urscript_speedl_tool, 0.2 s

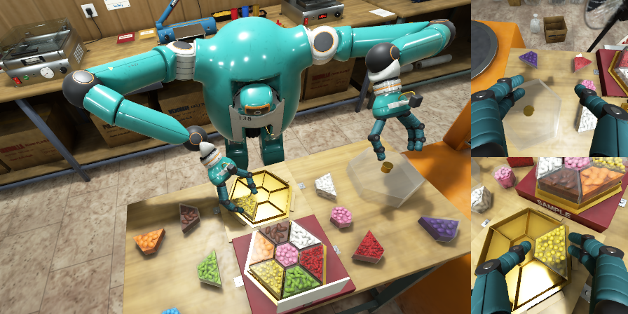R -26 622 412, 55 74 -39, -64 7 -76, 58, tips 0 -38 145, 12 37 147, -12 37 147. L 376 484 448, 18 76 -62, -96 0 -27, 79, tips 0 49 145, 12 -48 146, -12 -48 146. Camera 683, -7 72 69, 100 9 0

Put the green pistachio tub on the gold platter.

speedl(in_tool([0.084, 0.119, -0.062, -0.24, 0.00, 0.30]), a=5) # right
rq_move(95) # right
set_thumb([0.000, -0.037, 0.000]) # right
set_index([0.000, 0.032, 0.000]) # right
set_middle([0.000, 0.037, 0.000]) # right
speedl(in_tool([0.000, 0.000, 0.000, 0.00, 0.00, 0.00]), a=5) # left
rq_move(94) # left
set_thumb([0.000, 0.000, 0.000]) # left
set_index([0.000, 0.000, 0.000]) # left
set_middle([0.000, 0.000, 0.000]) # left
